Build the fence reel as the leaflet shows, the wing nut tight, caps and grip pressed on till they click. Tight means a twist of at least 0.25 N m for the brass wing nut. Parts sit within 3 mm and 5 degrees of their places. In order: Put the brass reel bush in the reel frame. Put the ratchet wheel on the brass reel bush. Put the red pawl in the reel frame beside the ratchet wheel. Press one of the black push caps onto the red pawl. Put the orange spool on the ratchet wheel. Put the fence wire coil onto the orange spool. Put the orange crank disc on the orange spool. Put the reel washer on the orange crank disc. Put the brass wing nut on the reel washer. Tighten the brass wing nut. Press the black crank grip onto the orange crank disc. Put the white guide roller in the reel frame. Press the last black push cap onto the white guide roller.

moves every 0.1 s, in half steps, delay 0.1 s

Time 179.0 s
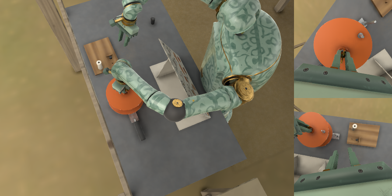C569 R475757427476594476431500573031e534718493 L478782373499600500566501575015e532719325

L500502498500604500515
L500502498500568500500
L500500498500526500500
hold
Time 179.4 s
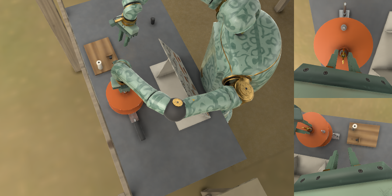C569 R474757426476594476431500573031e534718493 L478783373500600500599500515030e532718325

L502494500
L502480502
L500464500
L496464500
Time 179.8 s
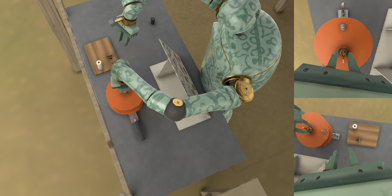C569 R474757427476594476431500573031e534718493 L478782373500600500599500515030e532718325

L490476499500498500470
L476488498500490500500
L470496497500480500500
L478506498498476500500
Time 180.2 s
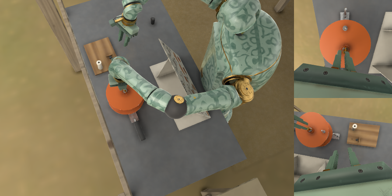C569 R475757427476594476431500573031e534718493 L475776373500600500598500518000e532715328

L488512499498474500500
L496514498500474500500
L500514502500474502500
L506508518500474502500
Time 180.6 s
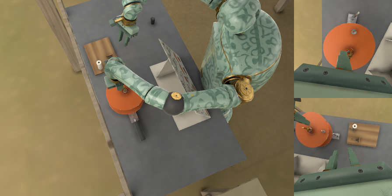C569 R474757427476594476431500573031e534718493 L472779373500600500593500538000e531718331

L515502533500476500500
L525498534500476500500
L534498525500474500500
L543498510502474500500
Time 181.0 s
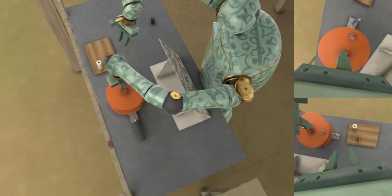C569 R474757427476594476431500573031e534718493 L475780378500600499584501554000e531717331

L546498496502474500500
L538498478500474500500
L527500465500474498500
L512500457500474498500
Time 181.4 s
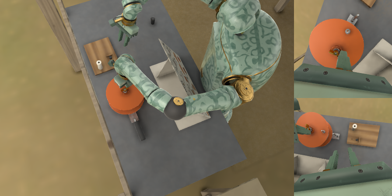C569 R474757427476594476431501573031e534718494 L482779377499600500574501567000e533717325

L498500456500474500500
L480500462500474500500
L467500471498474500500
L459500488498474500500
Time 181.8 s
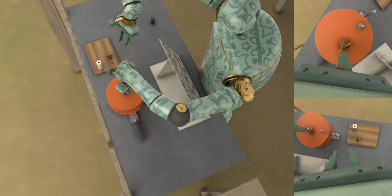C569 R475757427476594476431500573031e534718494 L482779369500600500560500580000e535717319

L458500506500474500500
L464500521500476500500
L473498533500476502500
L490500541498474502500
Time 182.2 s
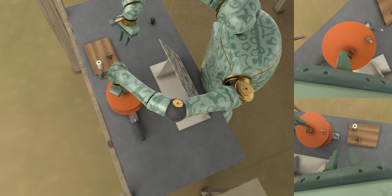C569 R474757426476594476431500573031e534718493 L473780370500600500542500591000e531719328

L506500544500474502500
L522498538500474500500
L533498531500474500500
L541498514500476500500
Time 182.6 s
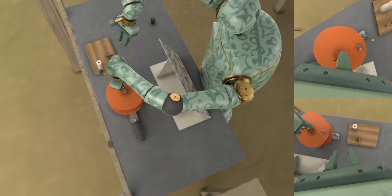C569 R474757426476594476431500573031e534718493 L474780377500600500526500597000e530719332

L544500496502476500500
L540500480502474500500
L531500469500474500500
L516498460500474498500
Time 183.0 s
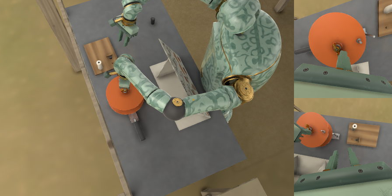C569 R474757427476594476431500573031e534718493 L483780377499600500505500600000e533718323

L500500456500474498500
L484500457500474498500
L473500466498476500500
L478498482498486500500
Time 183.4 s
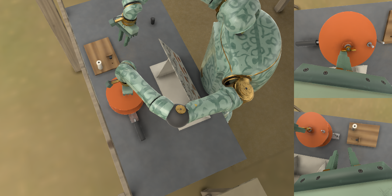C569 R475757427476594476431500573031e534718494 L482780369500600500489500599000e535719319

hold
hold
hold
L482500504500488500500
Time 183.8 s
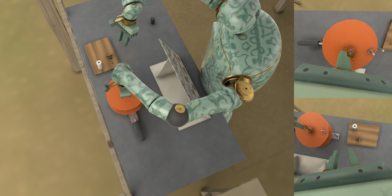C569 R474757427476594476431500573031e534718493 L480780367500600500482500598000e534719320

L467500509500478500500
L462500520500474500500
L471500531500474502500
L485498539500474502500
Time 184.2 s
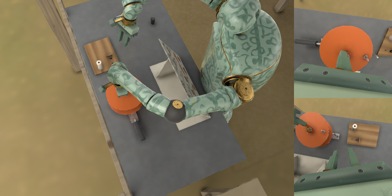C569 R474757427476594476431500573031e534718493 L474780369501600500470501595000e532720326

L500498544500474502500
L518500539500474500500
L533500531500476500500
L542498516500476500500
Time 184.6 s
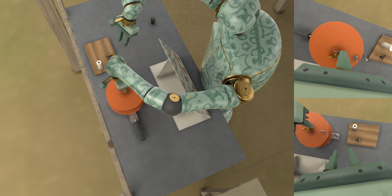C569 R474757427476594476431500573031e534718493 L474780378501600500451501587000e530721331

L544498502500474500500
L541500484500474500500
L534500471502474500500
L520500460502474500500
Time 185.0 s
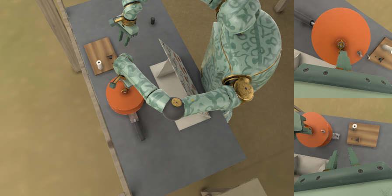C569 R474757427476594476431501573031e534718494 L482780377500600500436500576000e533720323

L504498455500474500500
L486500459500474498500
L471500468500474498500
L460500480498474500500
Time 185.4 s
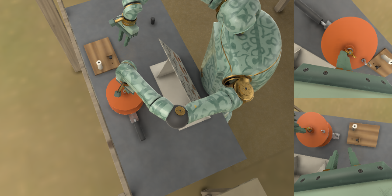C569 R475757427476594476431500573031e534718494 L483780370500600500424500565000e534721319

L457500496498474500500
L463500515500474500500
L468500529500476502500
L481498538498476502500
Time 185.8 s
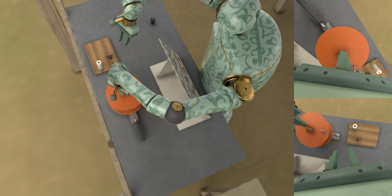C569 R475757426476594476431500573031e534718493 L475781368501600500413501549000e532722324

L496498543498474502500
L516498543500474502500
L529500537502474502500
L540500522502474500500
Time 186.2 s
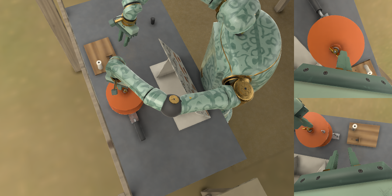C569 R474757426476594476431500573031e534718493 L473781376500600499405500532000e530722331

L545500504500474500500
L543498486500476500500
L538498474502476498500
L521500462502474498500e515494465
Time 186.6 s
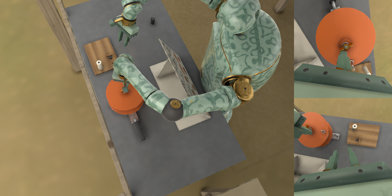C569 R474757427476594476431501573031e534718493 L481781378500600500401500514000e531722325

L508500459500474500500e513494471
L501490472500474500500
L501482488500474500500
L494480501500474500500
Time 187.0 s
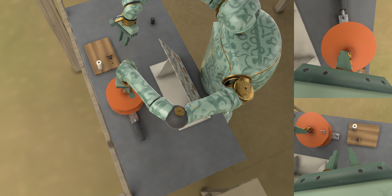C569 R474757427476594476431500573031e534718494 L484780371500600500400500495000e534721319

L487484507498474500530
L477490510498474500500
L475498510500476500500
L481502508500476500500
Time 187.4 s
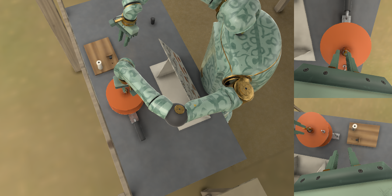C569 R474757427476594476431500573031e534718493 L481777372500600500403500476030e533720321

L488506505500476500500
L496514502500484500500
L500522500
L502524500
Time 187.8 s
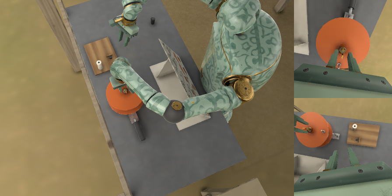C569 R474757427476594476431500573031e534718493 L478779373501600500408501461030e532722325

L502522500
hold
hold
hold
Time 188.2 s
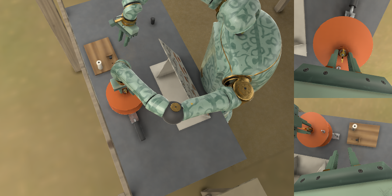C569 R474757427476594476431500573031e534718493 L478783373501600500408501461030e531724324

L502500500500500500470
hold
hold
hold
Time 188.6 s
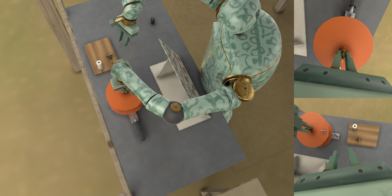C569 R474757427476594476431500573031e534718493 L478783373501600500408501461014e531724324

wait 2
L500500500500540500500
L500500500500582500500
L500500500502600500500
L500498500502600500500
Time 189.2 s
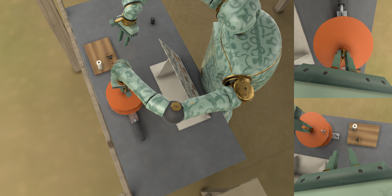C569 R475757427476594476431500573031e534718493 L478783373501600500400501506014e532723324

L498498500500600500500
L498498500500600500500
L498498500502600500500
L498498500502600500500
